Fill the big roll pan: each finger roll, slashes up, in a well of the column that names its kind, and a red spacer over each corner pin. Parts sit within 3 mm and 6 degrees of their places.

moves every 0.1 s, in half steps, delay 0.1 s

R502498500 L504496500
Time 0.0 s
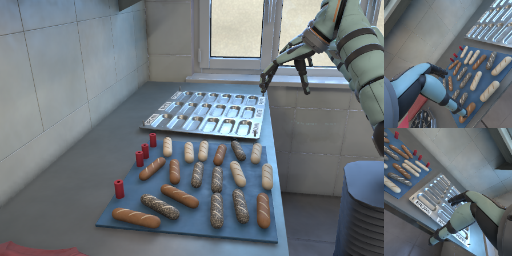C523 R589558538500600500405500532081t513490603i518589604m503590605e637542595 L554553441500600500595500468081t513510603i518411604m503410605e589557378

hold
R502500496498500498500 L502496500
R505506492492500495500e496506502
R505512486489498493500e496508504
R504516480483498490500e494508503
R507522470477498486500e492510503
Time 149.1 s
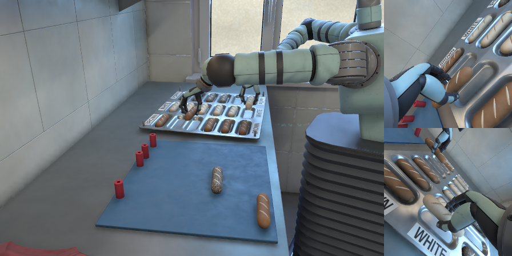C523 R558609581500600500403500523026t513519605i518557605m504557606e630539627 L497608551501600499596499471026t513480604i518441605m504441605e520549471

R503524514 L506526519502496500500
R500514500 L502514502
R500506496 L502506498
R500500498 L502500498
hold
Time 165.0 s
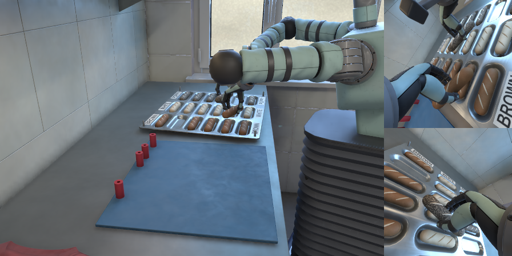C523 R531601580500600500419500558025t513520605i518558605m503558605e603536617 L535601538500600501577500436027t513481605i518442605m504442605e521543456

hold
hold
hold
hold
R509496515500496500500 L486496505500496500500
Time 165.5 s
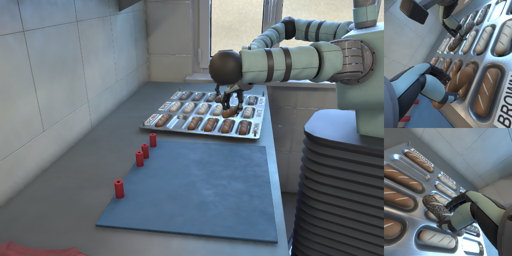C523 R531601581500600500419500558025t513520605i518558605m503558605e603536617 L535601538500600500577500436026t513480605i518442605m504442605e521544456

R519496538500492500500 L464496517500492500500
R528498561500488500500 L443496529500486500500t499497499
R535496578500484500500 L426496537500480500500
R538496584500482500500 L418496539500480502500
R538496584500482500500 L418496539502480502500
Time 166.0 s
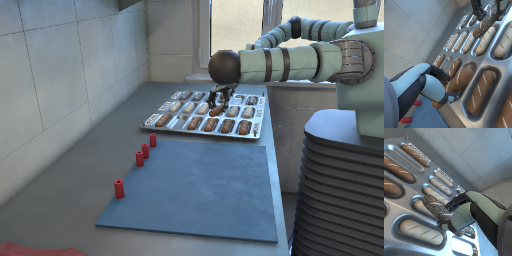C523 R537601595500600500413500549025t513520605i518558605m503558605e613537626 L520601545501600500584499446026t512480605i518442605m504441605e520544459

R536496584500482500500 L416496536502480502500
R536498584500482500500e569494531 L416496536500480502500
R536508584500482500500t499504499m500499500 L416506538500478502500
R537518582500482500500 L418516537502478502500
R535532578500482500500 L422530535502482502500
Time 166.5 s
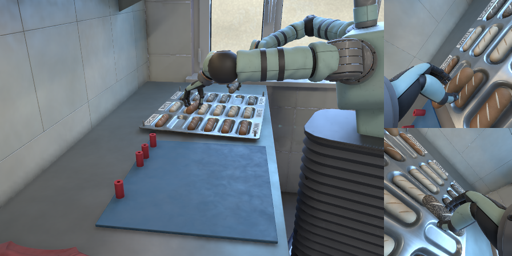C523 R547603618500600500406500533025t513520605i518558605m503558605e634536636 L497603555501600499593499463026t512480605i518442605m504441605e521546470

R532540569500486500500 L431540530502484502500
R523542550500490500500 L450542521502486502500
R515538532502492500500 L467536513502492502500
R509526513 L486526505502496502500
R504514500 L498514500
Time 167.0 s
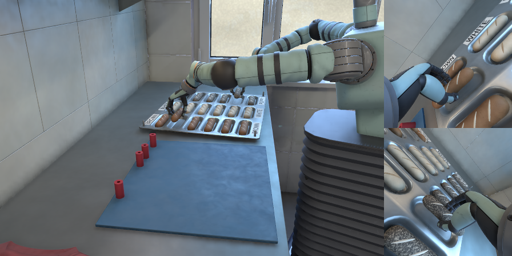C523 R553614633500600500403500523025t512521604i518558605m503558606e643541639 L482614562501600500597499474026t512480604i518442605m504441605e524554483

L502506496
R500498498
R500498498
Rt501502500 L500496498
hold
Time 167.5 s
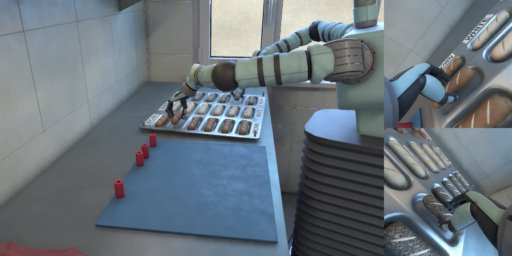C523 R553616634500600500403500523025t512521604i518558605m503558606e643542639 L482616562500600500597500475026t512480604i518442605m504441605e524555484

L502496498t501497500
hold
hold
L502496496
hold
hold
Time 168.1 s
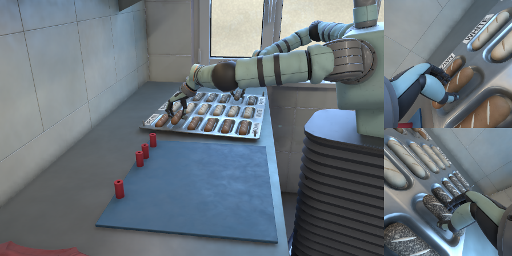C523 R553616633500600500403500523025t513520605i518558605m503558606e643542639 L482616562500600501597500475026t513480605i518442605m504442605e524555484

hold
R502504496 L500504498t500498499e501500508
R502512496500502500500i500499500 L500514498
R502516496 L502516498
R502514498t500501500m500499500 L502512498t500499500i500501500
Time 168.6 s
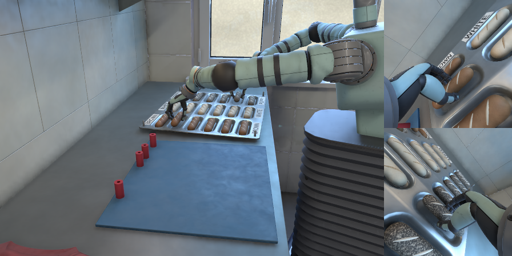C523 R553618633500600500403500524025t513520605i518558605m503558606e643544639 L482618562500600500597500475027t513481604i518442605m504442605e524556484

R502508498i500499500m500499500 L502508498m500501500
Rt500499500i500501500m500501500 Lt500501500i500499500m500499500
Rt500499500m500502500 Lt500501500i500498500m500498500
Rt500498500i500502500m500503500 Lt500502500i500497500m500497500
R500494498t500497500i500503500m500504500 L500494496m500497500
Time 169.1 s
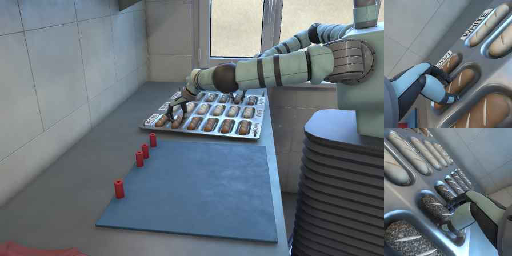C523 R553620633500600500403500524027t513519605i518559605m503558605e643545639 L482620562500600501597500475029t513482605i518440605m503441605e524557485

R500490498t500498500i500502500m500503500 L500490496t500503500i500498500m500496500
R502474498t500493500i500505500m500508500 L502474498t500506500i500495500m500492500
R502456496t500495500e500472500 L502456498t500504500m500495500
R502438496m500504500 L502438498
R502426498t500499500 L502428496
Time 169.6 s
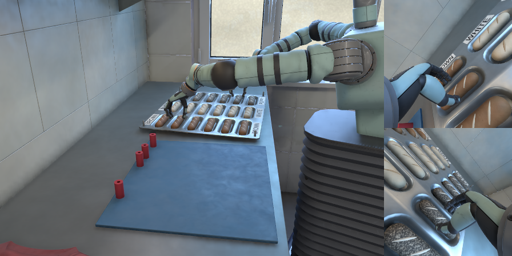C523 R553614633500600500403500524040t513513605i518565606m503566605e643542639 L482613562500600501597500475040t512487605i518435606m503434605e524554484

R502434496i500501500m500499500 L502436496
R500450498 L500452498
R498472498 L500474500
L502488498
hold
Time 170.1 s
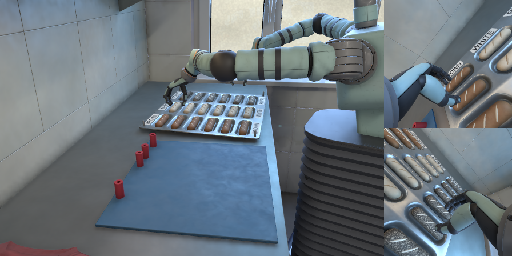C523 R553601633500600500403500524041t513512605i518566606m503566605e646534639 L482601562500600501597500475041t512487605i518434606m503434605e523548482

R502496498 L502496498
hold
B501507507
B503519519
B506533531
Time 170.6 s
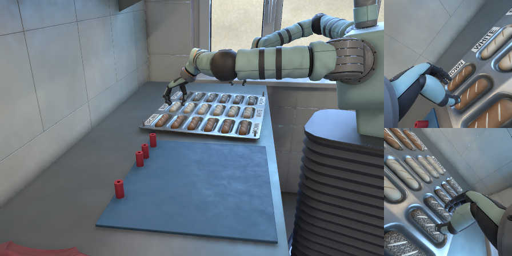C523 R550601631499600499402499522041t513512605i518566606m503566605e644534638 L481601559500600500597500476041t512487605i518434606m503434605e522548480

L491502485 B507544542
B508553551
B508558557
B508560559
B508559558
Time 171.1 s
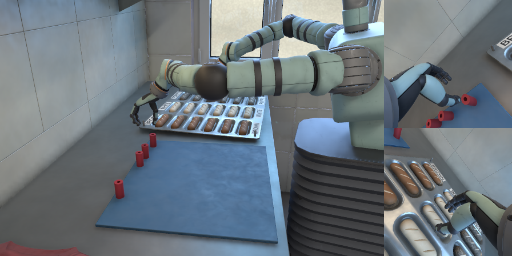C523 R511601588500600500400500504041t513512605i518566606m503566605e606534616 L455602504500600501600500495041t512487605i518434606m503434605e512548440

B508554553
B507547546
B506536536
B504524523
B502510510
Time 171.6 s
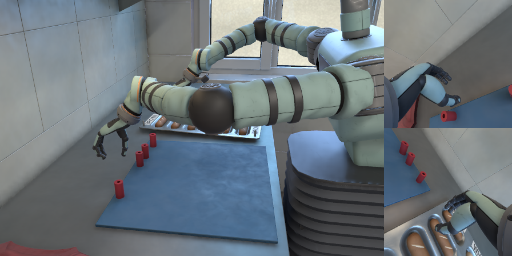C523 R482601542500600500401500487041t513512605i518566606m503566605e569534585 L442602450500600501599500512041t512487605i518434606m503434605e509548394

hold
hold
R502498500
hold
hold
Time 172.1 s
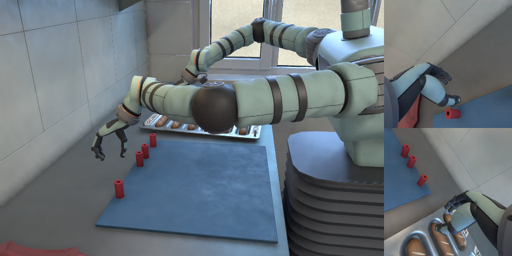C523 R482601542500600499401500486041t513512605i518566606m503566605e566534581 L442601449500600500599500513041t512487605i518434606m503434605e509548390

hold
hold
hold
R491496485500504500500t500504500i500498500m500499500 L505496492500504500500t500499500i500502500m500502500
R479496464500510500500t501508499i500495500m500498500 L508498483500510500500
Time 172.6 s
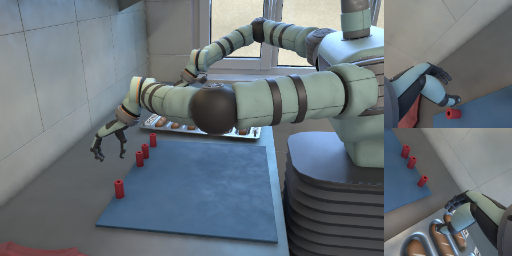C523 R481601541500600500401500486041t513512605i518566606m503566605e566534581 L442601449500600501599500512041t512487605i518434606m503434605e509548390

R467496443500516500500t500503500i500498500m500499500 L511498473500516500500
R458498430500520500500t500499500i500501500 L515498465500520500500t500499500
R453496425502522500500i500502500 L515496463500520500500
R453496425502522502500 L515496465500520500500
R458496430500522502500 L515498467502520500500
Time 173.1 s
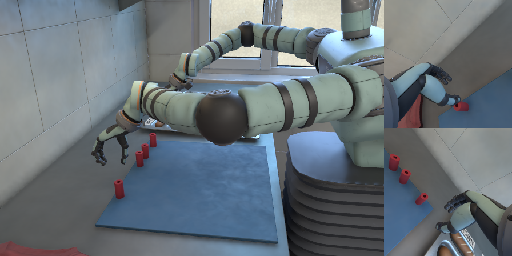C523 R470601524501600500400501503036t513515605i518564606m503564605e552537571 L445601441500600500600500496038t513486605i518436606m503436605e511547379

R464498436500520502500 L515498471502518500500
R472510453500514502500 L512508479500514498500
R483522470500508500500e472516459 L507520487500510498500
R493524487500504500500e484514474 L505522494500504500500
R500518498 L504514500
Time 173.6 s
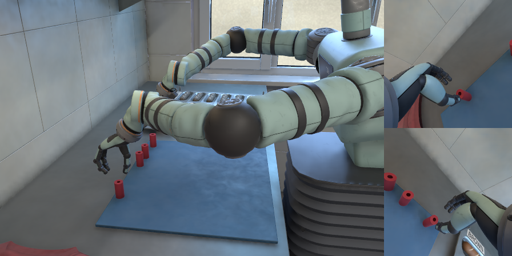C523 R462605511500600500401500517037t513515605i518564606m503564605e540540556 L448605435500600501598500482038t513486605i518436606m503436605e515549370

R504510500 L504506500
L504504500
hold
hold
hold
R504502498 L504500500
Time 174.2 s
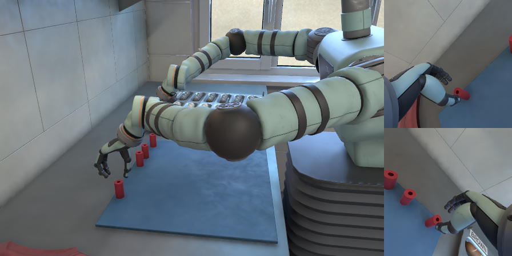C523 R462607511500600500401500517037t513515605i518564606m503564605e539541555 L448607435500600501598500483038t513486605i518436606m503436605e515550370

R506506497 L504504500
R504514496 L504512500
R504520496 L504518500
R504522498 L502522500
R502520500 L502522500
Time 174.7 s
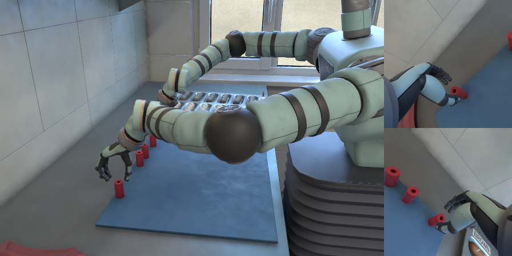C523 R462611511500600500401500517037t513515605i518564606m503564605e539544555 L448610435500600501598500483038t513486605i518436606m503436605e515552371

R502514500 L502514500
R502508500t500504500i500497500m500497500 L504508500t500497500i500504500m500503500
R502504500t500506500i500495500m500495500 Lt500495500i500506500m500505500
Ri500494500m500495500 L502500500t500495500i500506500m500505500
Rt500505500i500494500m500495500 Lt500495500i500506500m500505500
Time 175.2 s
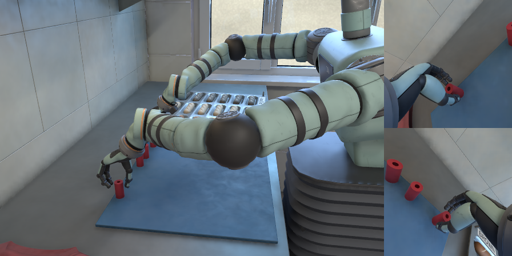C523 R462615510500600500401500517032t513518605i518562606m503562605e539546554 L448614435500600501598500483032t513484605i518439606m504438605e515554371

Rt500505500i500494500m500495500 Lt500495500i500506500m500505500
Rt500505500i500494500m500495500 Lt500495500i500506500m500505500
Rt500505500i500494500m500495500 Lt500495500i500506500m500505500
Rt500501500i500499500m500495500 Lt500500499m500505500
Rm500497500 Li499501499m500503500
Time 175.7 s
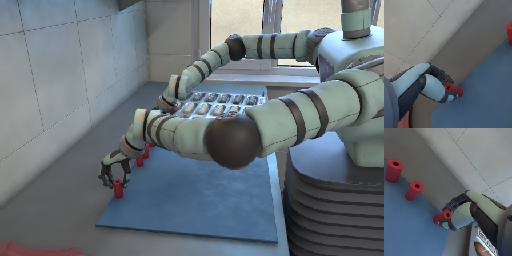C523 R462615510500600500401500517018t513524605i518554606m503554605e539546554 L448615435500600501598500483019t513478605i518447606m504446605e515555371

Rt500506498i500496498m500500499 Lt500495499i499503499m500500499
Ri500495499
R504492500m500499499 L504490500
R504482500t500505499 L504482500
R502464500 L502464500
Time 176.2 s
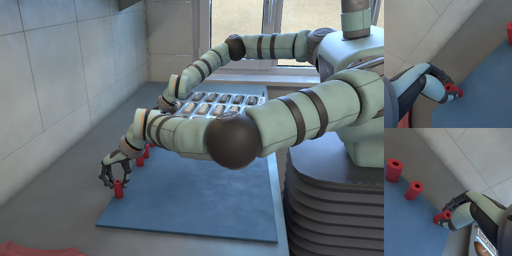C523 R462615510500600500401500517017t513524604i518553606m503554605e539546554 L448614435500600501598500483018t513477605i518448606m503446605e515554371

R502448500 L502448500
R504438500 L502438500
R504434500 L502434500
R502442498e500466498 L502442500
R502456500 L504456500
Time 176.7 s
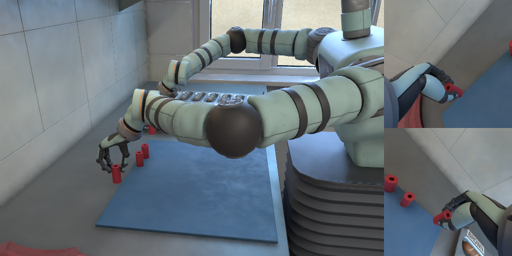C523 R462601511500600500401500517017t513524605i518553606m503554605e540539556 L448601435500600501598500483018t513477605i518448606m503446605e515548370

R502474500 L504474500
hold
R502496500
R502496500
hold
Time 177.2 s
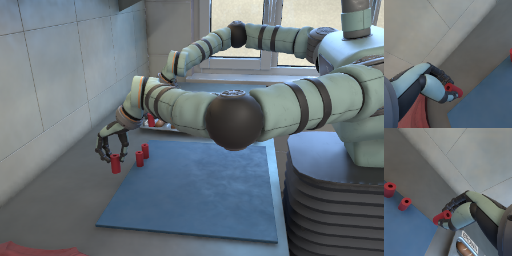C523 R462596511500600500401500517017t512524605i518553606m503554605e540535556 L448596435500600501598500483018t513477605i518448606m503446605e515545369

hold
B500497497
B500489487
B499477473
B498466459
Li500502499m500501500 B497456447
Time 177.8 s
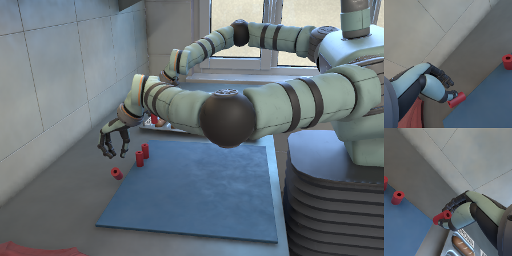C523 R465596520500600501402500521017t513524605i518553606m503554605e545535564 L448596445500600502598500479014t513474604i517450605m503446605e513545379

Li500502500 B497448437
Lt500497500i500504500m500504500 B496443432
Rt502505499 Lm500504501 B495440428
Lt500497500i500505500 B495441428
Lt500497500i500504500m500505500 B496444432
